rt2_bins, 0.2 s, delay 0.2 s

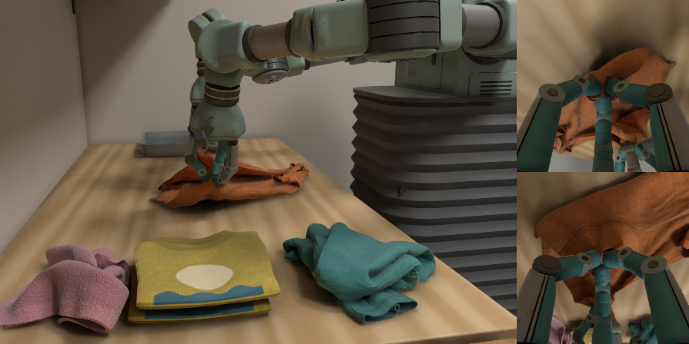R 568 4 92, 1 8 -100, -84 55 3, 2, tips 0 -10 144, 8 4 143, -7 4 143. L 580 148 66, 9 -27 -96, 99 11 6, 2, tips 0 10 144, 8 -3 143, -8 -3 143. Base. Camera 643 1003 289, -16 -96 -24, -99 17 0

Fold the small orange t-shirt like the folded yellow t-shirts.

0 131 112 134 134 126 131 229 128 128 128 128 128 128 128 128 128 128 129 132 125 127 126 255 128 128 128 128 128 128 128 128 128 128 128 128
